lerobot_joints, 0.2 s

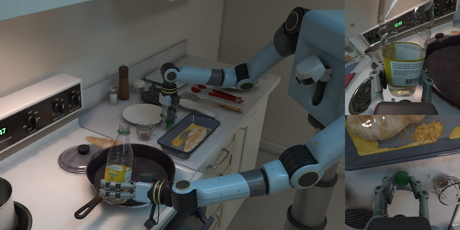R joints 13 34 85 34 -99 -130, 428 -468 33, 0 0 -100, 79 61 0, 35. L joints 35 -9 46 78 -30 -114, 725 15 125, 79 -58 -18, -60 -69 -40, 60. Torso joints 620. Camera 804 880 824, -25 -84 -47, -97 26 5
{"right_j1.pos": 12.7, "right_j2.pos": 34.4, "right_j3.pos": 85.3, "right_j4.pos": 33.8, "right_j5.pos": -98.7, "right_j6.pos": -130.4, "right_grip.pos": 34, "left_j1.pos": 34.6, "left_j2.pos": -9.0, "left_j3.pos": 46.0, "left_j4.pos": 77.5, "left_j5.pos": -29.6, "left_j6.pos": -114.3, "left_grip.pos": 57, "t1.pos": 620.4}

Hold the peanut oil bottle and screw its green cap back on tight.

{"right_j1.pos": 14.9, "right_j2.pos": 35.2, "right_j3.pos": 88.6, "right_j4.pos": 35.3, "right_j5.pos": -103.4, "right_j6.pos": -129.0, "right_grip.pos": 21, "left_j1.pos": 34.7, "left_j2.pos": -9.0, "left_j3.pos": 46.0, "left_j4.pos": 77.4, "left_j5.pos": -29.6, "left_j6.pos": -114.2, "left_grip.pos": 52, "t1.pos": 620.4}
